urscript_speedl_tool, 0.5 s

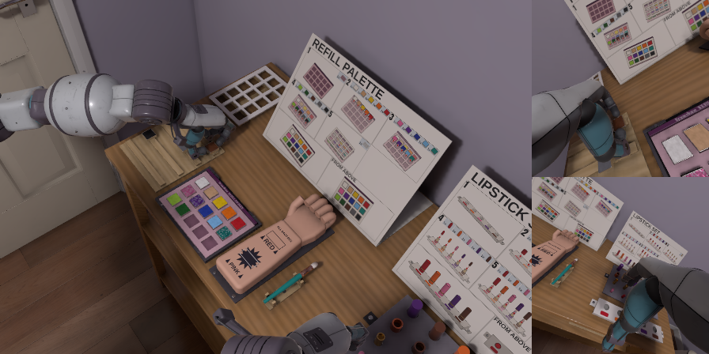R 79 902 286, 0 100 0, 83 0 55, 119, tips 21 -14 152, 30 130 154, 6 130 155. L -139 1068 874, 0 100 0, -78 0 -62, 16, tips 24 -32 133, 26 -84 135, 9 -54 93. Camera 1083, 0 81 59, 100 0 0

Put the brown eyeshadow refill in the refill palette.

speedl(in_tool([0.000, 0.000, 0.000, 0.00, 0.00, 0.00]), a=5) # right
rq_move(0) # right
set_thumb([0.000, 0.000, 0.000]) # right
set_index([0.000, 0.000, 0.000]) # right
set_middle([0.000, 0.000, 0.000]) # right
speedl(in_tool([0.000, 0.000, 0.000, 0.00, 0.00, 0.00]), a=5) # left
rq_move(240) # left
set_thumb([0.000, -0.011, 0.000]) # left
set_index([0.001, 0.020, -0.001]) # left
set_middle([0.000, 0.000, 0.000]) # left
